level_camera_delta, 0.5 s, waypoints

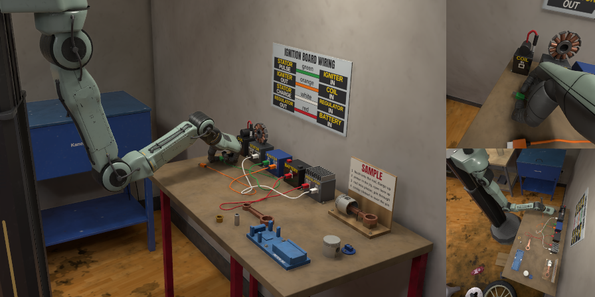R -6 732 1854, -16 90 41, 91 -3 41, 11, tips 22 35 128, 23 79 130, 7 52 89, -13 48 80. Base. Camera 734, 0 35 94, 100 0 0

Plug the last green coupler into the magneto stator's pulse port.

R500503500500500500489t501510496i501489497m500500497r500500497
